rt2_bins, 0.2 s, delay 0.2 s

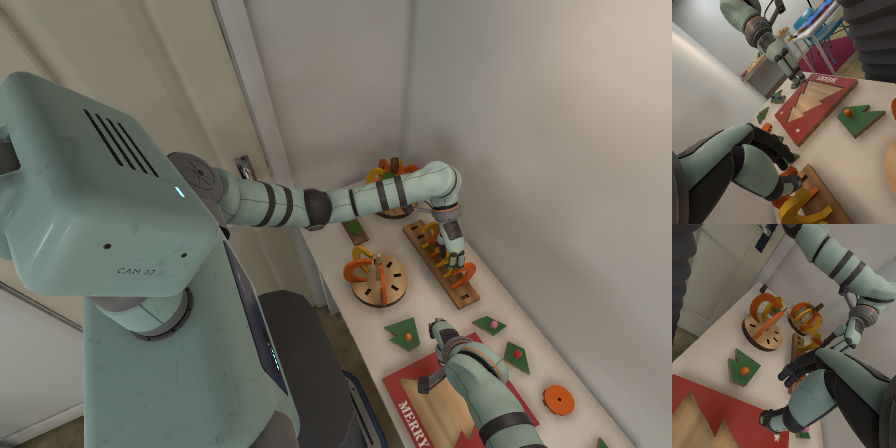R 358 -67 152, 0 0 -100, 34 94 0, 42, tips 13 12 105, 18 66 105, 3 67 105. L 492 102 154, -2 -1 -100, 4 100 -1, 15, tips 12 -26 104, 20 -53 105, 5 -53 105. Base. Camera 132 -233 936, 17 57 -80, 91 -41 -10

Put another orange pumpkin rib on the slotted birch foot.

0 128 128 128 128 128 128 122 128 128 128 128 128 128 128 128 128 134 125 127 128 128 129 207 128 128 128 128 128 128 128 128 128 128 128 128
